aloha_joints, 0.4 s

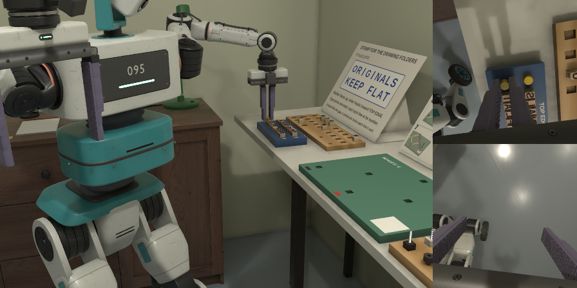R joints 152 52 -131 92 -55 102 -150, 417 -344 287, 0 0 -100, 0 -100 0, 128. L joints 76 146 -89 114 98 -80 -67, 49 609 49, 0 0 -100, 57 82 0, 14. Torso joints 305. Base. Camera 1031 -629 500, -67 67 -33, 71 70 -3
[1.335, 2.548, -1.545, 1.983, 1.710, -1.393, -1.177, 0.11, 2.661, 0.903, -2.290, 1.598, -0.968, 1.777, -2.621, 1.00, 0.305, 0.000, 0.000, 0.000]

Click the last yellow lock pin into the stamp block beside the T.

[1.338, 2.544, -1.560, 1.984, 1.701, -1.381, -1.174, 0.00, 2.661, 0.902, -2.289, 1.598, -0.967, 1.777, -2.620, 1.00, 0.304, 0.000, 0.000, 0.000]
